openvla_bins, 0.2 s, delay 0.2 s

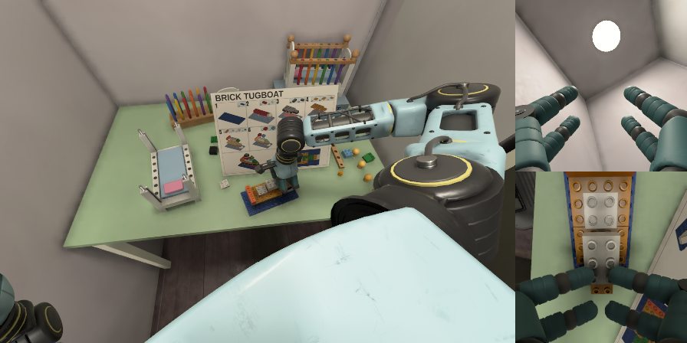R 78 31 660, -1 53 85, -37 -79 49, 12, tips 19 -13 109, 19 15 110, -19 11 108, -19 -11 108. L -315 84 147, 15 -74 -66, 81 -30 51, 46, tips 19 31 131, 19 -32 131, -19 -31 131, -19 31 131. Base. Head -34 57. Camera 659, 0 -54 -84

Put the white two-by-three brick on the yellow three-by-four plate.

126 130 130 128 128 128 0 128 128 128 128 128 128 128 128 128 128 128 128 128 128 128 128 128 128 106 128 128 128 128 128 128 128 128 128 128 128 128 128 128 128 128 128
